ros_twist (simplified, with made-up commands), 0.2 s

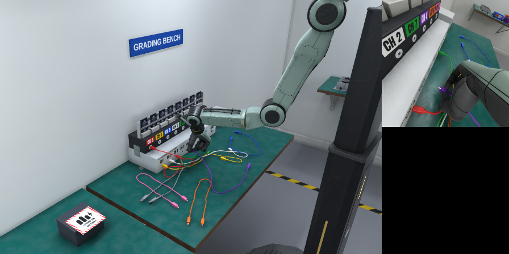R 564 108 47, 21 25 -95, -5 -96 -26, 1, tips 22 40 128, 25 66 130, 8 54 75, -13 52 68. Base. Camera -300 1133 860, 58 -68 -45, -75 -66 2

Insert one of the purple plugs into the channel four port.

twist: {linear: {x: 0.061, y: 0.022, z: -0.038}, angular: {x: 0.03, y: -0.02, z: 0.11}}
gripper: {position: 0.000}
thumb: {thumb_x: 0.000, thumb_y: 0.000, thumb_z: 0.000}
index: {index_x: 0.000, index_y: 0.000, index_z: 0.000}
middle: {middle_x: 0.000, middle_y: 0.000, middle_z: 0.000}
ring: {ring_x: 0.000, ring_y: 0.000, ring_z: 0.000}
cmd_vel: {linear: {x: 0.000, y: 0.000}, angular: {z: 0.00}}
